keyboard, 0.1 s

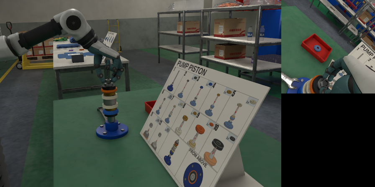R -119 204 878, -1 100 0, 92 1 39, 20, tips 17 29 124, 24 63 125, 7 65 125, -10 41 57, -22 41 52. Base. Camera 1209, -1 29 96, 100 4 0

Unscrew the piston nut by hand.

> e12 index 0 1 0 ring 0 0 1 little 0 -1 1
